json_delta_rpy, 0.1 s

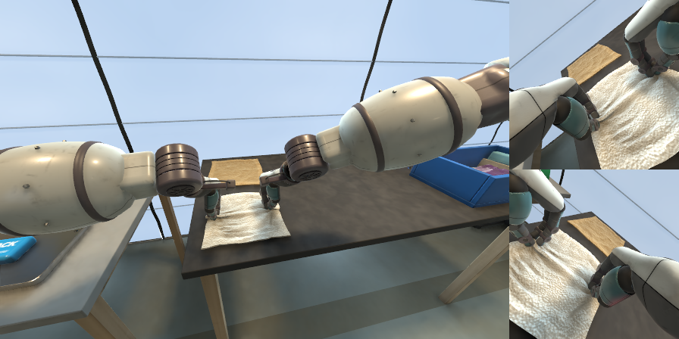R 699 -158 25, 0 -1 -100, 99 16 0, 0, tips 20 59 148, 30 68 154, 6 65 152. L 700 29 24, 0 0 -100, -99 16 0, 0, tips 22 -51 151, 28 -71 154, 5 -69 152. Base. Head -11 29. Camera 275 -18 407, 86 -17 -48, -20 -98 0

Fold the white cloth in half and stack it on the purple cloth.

{"right": {"position": {"x": 0.1, "y": -0.5, "z": 5.4}, "index": {"index_x": 0.2, "index_y": -1.2, "index_z": -0.1}}, "left": {"position": {"x": -0.2, "y": 0.5, "z": 5.8}}}
